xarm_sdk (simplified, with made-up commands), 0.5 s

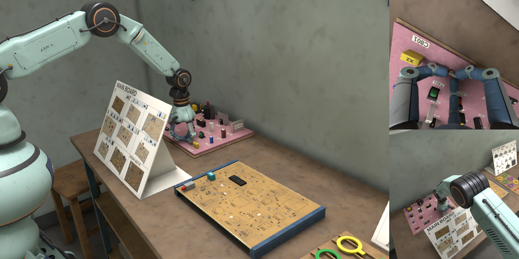R 596 24 21, 0 0 -100, -2 100 0, 14, tips 0 -22 133, 10 6 133, -11 6 133. Base. Camera 8 -1124 626, 44 80 -40, 85 -52 -9
arm.set_servo_cartesian([596.3, 23.7, 20.8, 179.9, 0.2, -178.8])
arm.set_gripper_position(86)
arm.move_thumb(0.0, -21.6, 132.6)
arm.move_index(9.6, 5.7, 133.2)
arm.move_middle(-11.1, 6.3, 133.3)
base.move(0.0, 0.0, 0.0)

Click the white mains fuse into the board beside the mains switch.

arm.set_servo_cartesian([596.0, 23.7, 20.7, 179.9, 0.2, -178.8])
arm.set_gripper_position(43)
arm.move_thumb(0.0, -21.0, 132.7)
arm.move_index(4.7, 2.2, 131.2)
arm.move_middle(-6.2, 3.7, 131.8)
base.move(-0.1, 0.0, 0.0)
